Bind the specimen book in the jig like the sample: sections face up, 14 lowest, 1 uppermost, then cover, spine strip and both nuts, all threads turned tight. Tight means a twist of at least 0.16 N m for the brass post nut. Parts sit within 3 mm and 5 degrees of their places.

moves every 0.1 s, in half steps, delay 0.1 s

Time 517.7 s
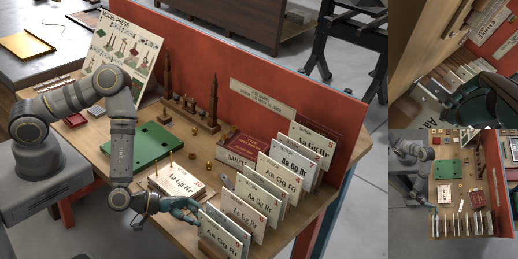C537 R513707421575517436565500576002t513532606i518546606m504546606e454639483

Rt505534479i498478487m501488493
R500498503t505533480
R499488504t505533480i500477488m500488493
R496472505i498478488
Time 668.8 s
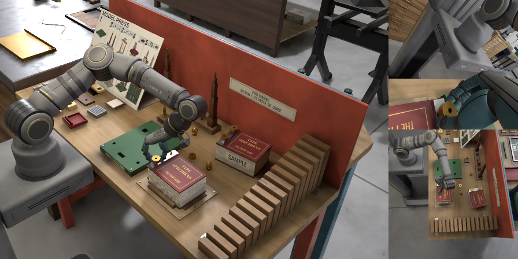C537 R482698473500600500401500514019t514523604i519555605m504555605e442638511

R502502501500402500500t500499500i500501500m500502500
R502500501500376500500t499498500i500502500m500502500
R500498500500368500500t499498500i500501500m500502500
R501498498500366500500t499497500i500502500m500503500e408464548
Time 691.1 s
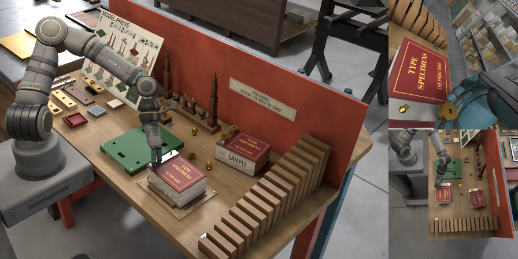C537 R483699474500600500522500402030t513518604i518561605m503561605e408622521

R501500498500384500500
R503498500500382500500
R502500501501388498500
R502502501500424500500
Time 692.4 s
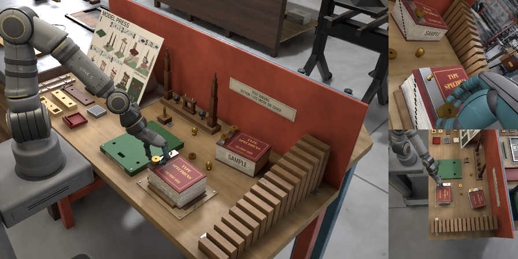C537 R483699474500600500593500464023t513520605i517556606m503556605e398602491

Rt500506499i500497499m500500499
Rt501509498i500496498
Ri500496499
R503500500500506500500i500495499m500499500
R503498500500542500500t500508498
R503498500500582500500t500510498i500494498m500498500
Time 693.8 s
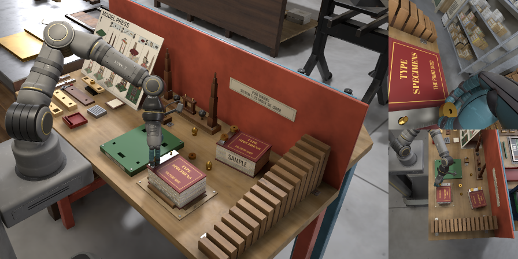C537 R483699473501600500484500401019t512523604i518554605m503555605e414628525

R499500502502620501500
R499500502502620501500
R500500503502622501500
R500500503500622500500
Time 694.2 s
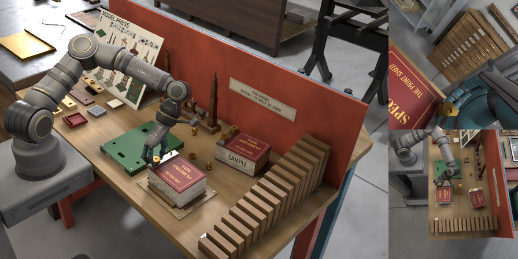C537 R483699473500600500421500439019t513524604i518555605m503555605e431636521

R500500503500622500500
R500500503500614500500
R502500501503578500500
R502500501503538500500
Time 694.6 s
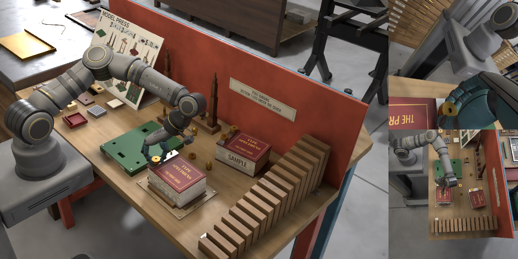C537 R482699473500600499402500517019t514524604i518555605m503555605e443640511

R502500501501510498500
Rt499512496i499489496m500495498
hold
Rt499509498i499491498m500497499
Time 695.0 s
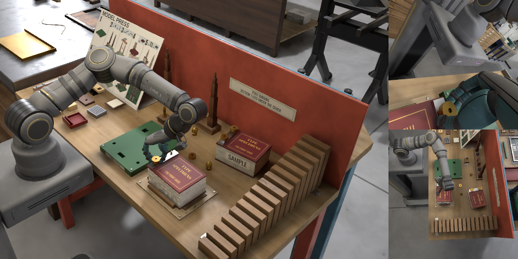C537 R482699473499600500404500527019t514524604i518555605m503555604e444640510

R503500503501488498500t500503500i500497500m500499500
R503500503501474498500t501500500i500501500m500501500
R503502503500440497500t501499500i500501500m500502500
R502502501498410499500t500498500i500501500m500502500
R502500501498388499500t499497500i500502500m500503500e451492550
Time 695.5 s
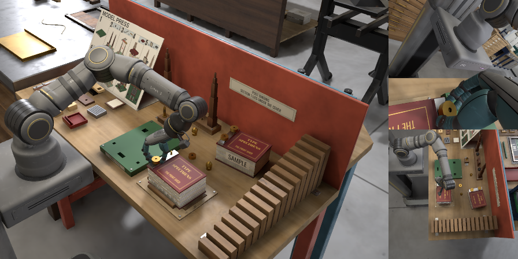C537 R483699473500600501401500513022t515522605i518557606m503556605e442639511

R500498500500382500500t499496500i500503499m500503500
R500498500500380500500i500503499
R500498500500382500500
R500498500498382499500i500501500
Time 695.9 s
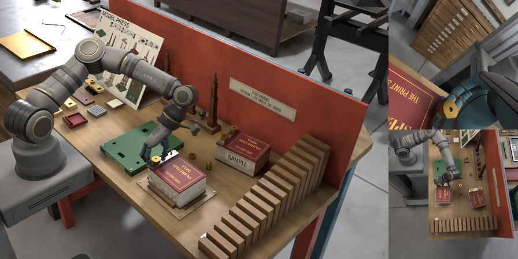C537 R483700473500600501417501445028t514519605i518560605m503560605e432637520

R501498498498382499500m500501500
R501498498498382499500t499500500
R501498498499382502500
R500498500499382502500
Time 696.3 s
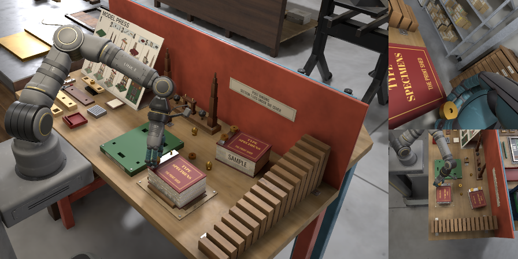C537 R483699473500600501476501403030t514518605i518561605m503561605e416628524

R500500500500382500500t499500500
R502500501500384500500
R503500500498384499500
R503498500500384497500
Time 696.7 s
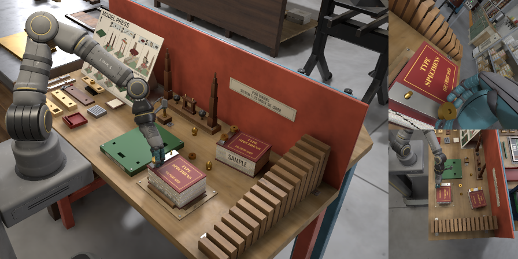C537 R483699473499600500547501412030t513518605i518561605m503561605e402615516

R502500501501390498500
R500502500500424500500
R502504501500462500500
hold
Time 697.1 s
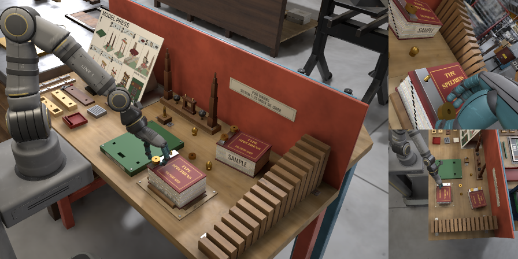C537 R483699473500600500592500460031t513518605i518561605m503561605e398603493

hold
hold
Rt500503500i500498500m501498500
Rt500505500i500496500m501496500
Rt500505500
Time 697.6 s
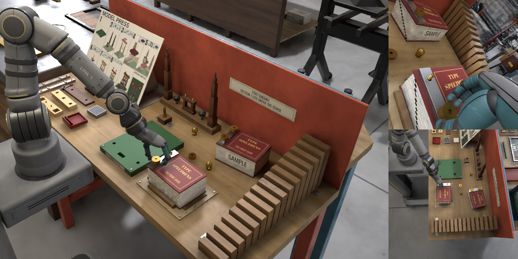C537 R483699474500600500593500464028t513519605i518560605m503560605e398602491

Rt500502500i500496500m500496500
Rt500499500i500496501m500496501
Ri500496501
Rt500505499i500499500m500501500
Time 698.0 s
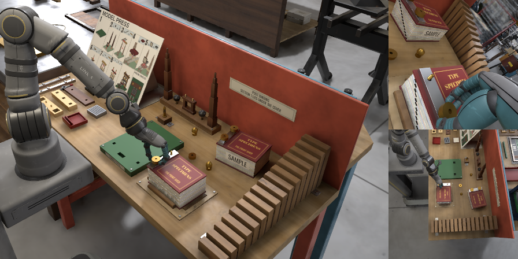C537 R483699474500600500593500464023t513520605i518556606m504555605e398602491

R501500498t501511498i500497498m500500499
R501500498500502500500t501513497i500496497m500499498
R501498498500516500500t501511497m500498499
R501498496500536500500t501512497i499494498
R502496494500572500500t501513496m500497499
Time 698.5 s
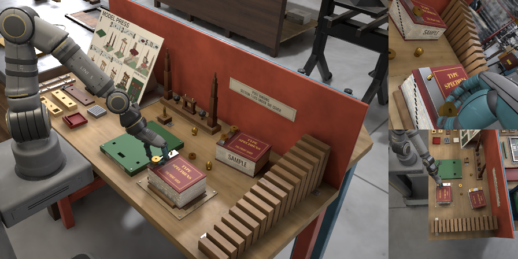C537 R482699474500600500591500459020t513523604i518555604m504556605e398603492

R503498497500604500500t501514496i499492498
R501500498500624500500m500496498
R501500498500632500500t501513496
R501498498500632500500
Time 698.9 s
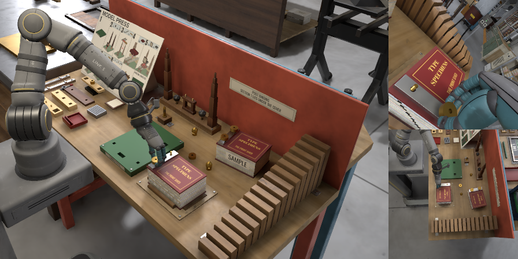C537 R483699473500600500549500413019t513523604i518555605m504556605e400613513

R500498500499632502500
R500498500499632502500
R500500500500632500500
R497500500502632501500
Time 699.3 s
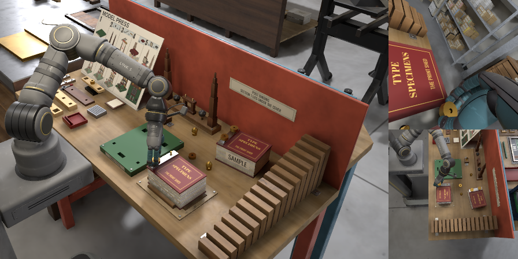C537 R483699473500600500469500405019t512524604i518555605m503556604e415629525

R497498500502632501500
R499498502502632501500
R499498502500632500500
R499498502500632500500
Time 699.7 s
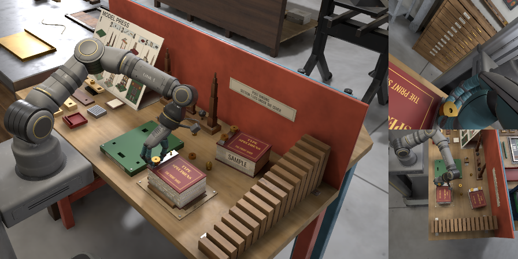C537 R483699473500600500409500459019t513524604i518555605m503556604e433638520

R499498502502624501500e549496442
R499498502502586501500
hold
hold
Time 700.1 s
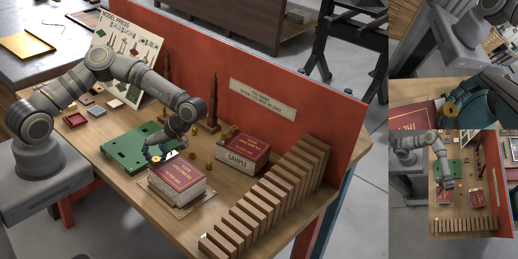C537 R482699473500600500403500526019t513524604i518555605m503556604e443638509

hold
R500498500501490498500t500509497i500494498m500497499
R500498500501476498500t500503500i500498500m500499500
R500500500498446499500t500499500i500501500m500501500
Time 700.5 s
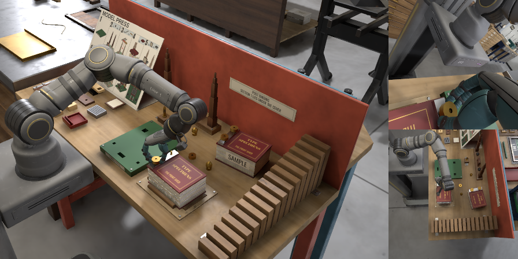C537 R482699473500600501403500523019t513523604i518555605m503556604e443638509

R502500501498418499500t500499500i500502500m500502500
R502500501500400500500t499498500i500502500m500502500
R502498501500394500500t499498500i500503500m500503500
R500498500499392502500t499498500m500502500
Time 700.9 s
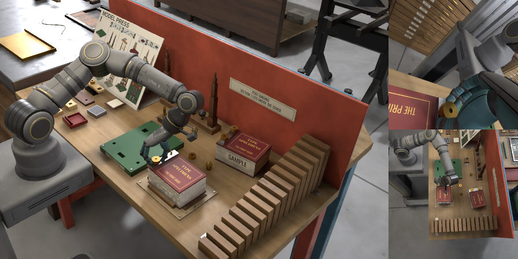C537 R483699473500600501403501474024t513521604i518557605m503558604e439637514

R500498500498392499500t500498500
R500500500500392500500t500498500i500501500m500501500
R500500500500392500500i500501500
R501498498497394500500
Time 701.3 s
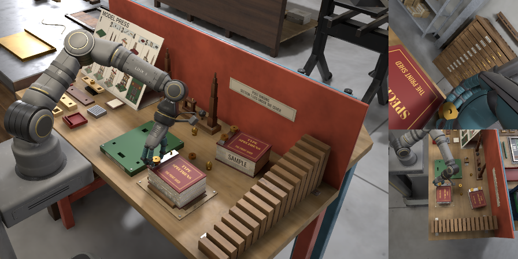C537 R482699473500600501441501419028t513519604i518559605m503560604e427632521

R501498498497400500500t500499500i500501500
R502500501498430499500
R502500501500466500500m500501500
hold
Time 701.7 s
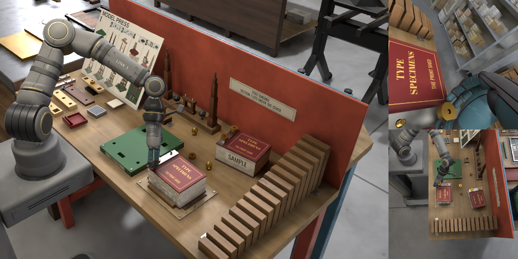C537 R482699473500600500492500400030t513518604i518560605m503560604e413624521

hold
hold
Rt500502500i500498500m500498500
Rt500505500i500496500m500496500
hold
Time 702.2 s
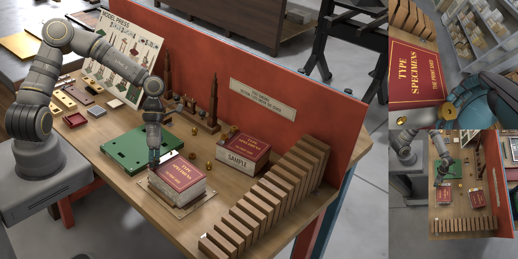C537 R483699473500600500493500400028t513519604i518560605m503560605e412623521

Rt500499500i500496500m500496500
Ri500497501m500496501
Rt500499500i500497501m500496501
Rt500505499i499499499m500501500
Rt501512498i499495498m500499499
R500500500500506500500t501513498i499494498m500498499
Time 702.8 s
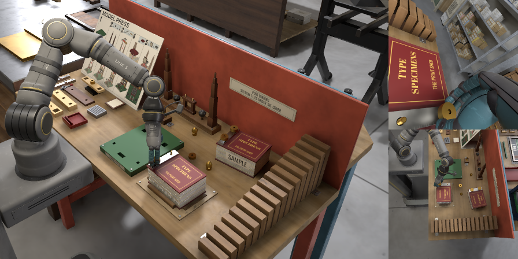C537 R483699473500600500493500400022t513520604i518555605m503555605e412623521

R501500498500538500500t500507499i500497499m500499500
R500500497500576500500t500507499i500496499
R500500497500602500500t500509498i500495499m500498499
R498500499500612500500t501510498i500494499
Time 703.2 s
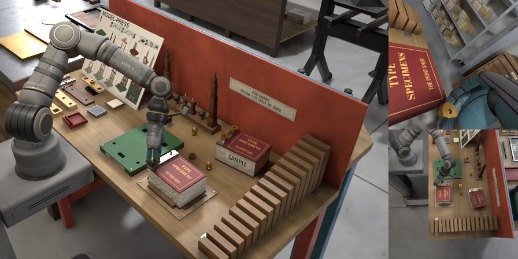C537 R483699473500600500457500410020t512522604i518554605m503555605e420628522

R498500499500612500500t502512497i500493498m500497499
R500500500502614501500t502513497
R500500500502612501500t503515496i499492497m500496498
R500500500502612501500
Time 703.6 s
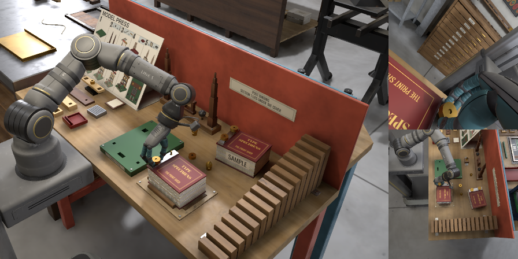C537 R482699473500600500413500451019t512522604i518554605m503555605e432634519

R500500500500612500500t503515496i499490497m500494498
R500500500500606500500t502513497i499491498m501495499
R502500501500572500500t502510497i499493498m501496499
hold
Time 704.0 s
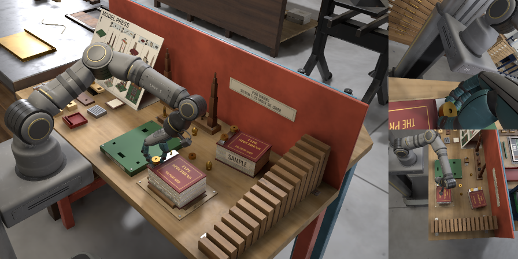C537 R482699473500600500401500517019t512523604i518554605m503555605e442637511

R502500501501508498500t502511497i499491497m500495498
Rt502513497m500494498
Rt503515496i499490497
R502500501500498500500t502511497i500492498m500495498
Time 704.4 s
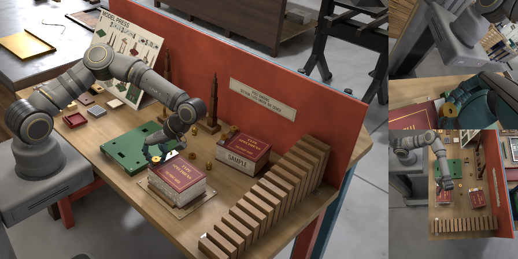C537 R482699473500600500403500525019t512523604i518554605m504555605e443637509

R502500501500490500500t501504499i500497499m500498499
R502500501500474500500t500499500i500501500m500501500
R502502501500442500500t500499500
R500502500500412500500t500498500i500502500m500502500e469498537
R500500500500392500500t499498500i500502500m500503500
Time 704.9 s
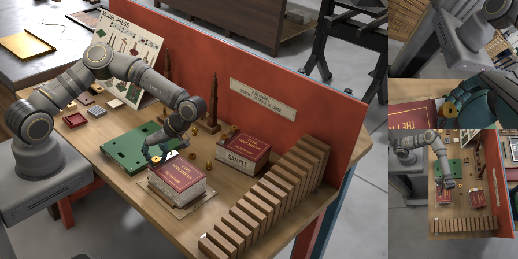C537 R482699473500600500401500510022t512521604i518556605m503556605e442637510

R500498500500386500500t500496500i500504500m500504500
R501498498500386500500t500497500
R501498498498386499500
R503498500498386499500m500501500
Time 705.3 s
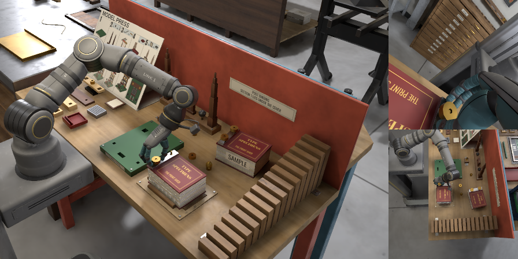C537 R482700473500600501417501445029t512518604i518560605m503560605e432634518

R502500501498386499500i500501500
R502500501499386502500
R500500500499392502500
R500500500500426500500
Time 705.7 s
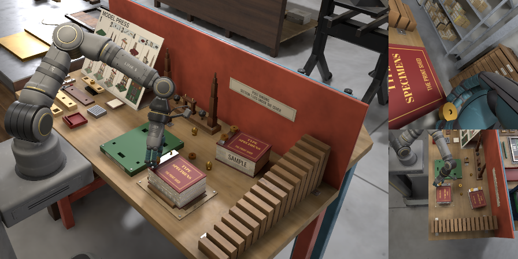C537 R483700473500600501474501404031t512517604i518561605m503561605e417626522

R500500500500464500500
hold
hold
hold
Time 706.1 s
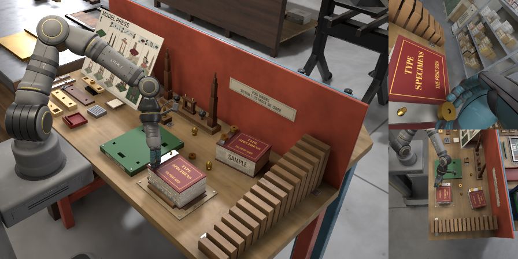C537 R482700473499600500507500400031t512517604i518561605m503561605e410621520

R502500501t501503500i500497500m500497500
Rt501505500i500495500m500495500
Ri500495500
R502500501500502500500t500502500i500495500m500495500
R500500500500514500500t500501500i500499500m500499500
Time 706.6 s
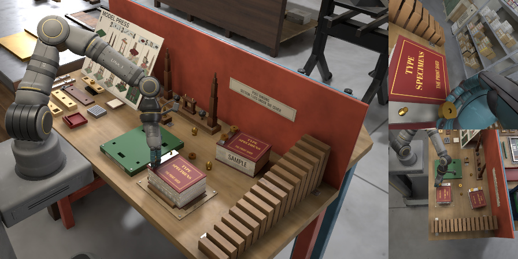C537 R482700473499600500506500400024t513520604i518557605m503557605e410621520

R500500500500526500500t501508498i499495498m500499499
R500500500500536500500t502516495i499490496m500496498
R503500500500538500500t502521493i499487496m500494498
R501498498500540500500
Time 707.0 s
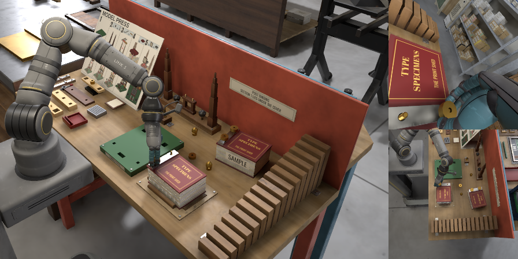C537 R482700474500600500493500400020t512522604i518555605m503555605e412623521

R500498500500538500500t504520494i499487496m500494498
R498498499500536500500t503516496i499489497
R498498499500530500500t504518494i499488496
R497500500500520500500t504519494m501493498
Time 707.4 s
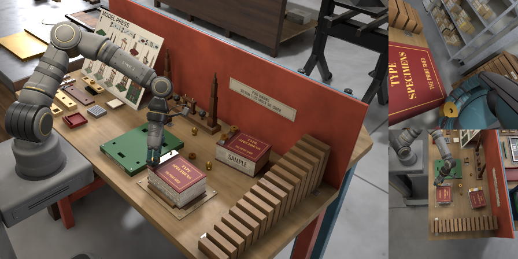C537 R483700473500600500470500405018t511524604i518554605m503555605e417626522

hold
Rm501493497
hold
hold
R498498499500490500500t503510498i499494499m500496499
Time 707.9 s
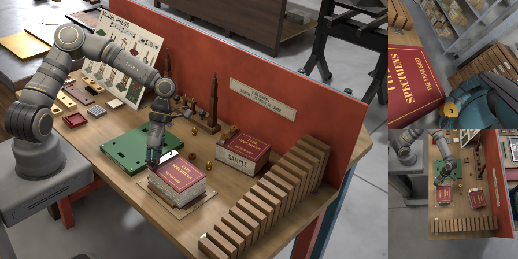C537 R483700473500600500462500408018t511524604i518554605m504555605e419628522

R498498499500480500500t500501500i500499500m500500501
R498498499500466500500t500499500i500501500m500501500
R498500499500458500500t500499500i500502500m500502500
R500500497500466500500t500499500i500502500m500503500
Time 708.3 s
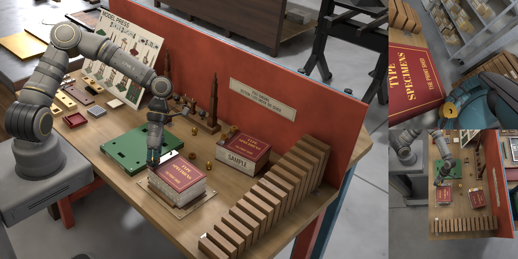C537 R483699473500600500475500403022t512521604i518555605m504556605e417626522

Rt499498500i500503500m500503500
Rt499497499i500503500m500503500
hold
hold
R499500502t501503500i499497500m499497500
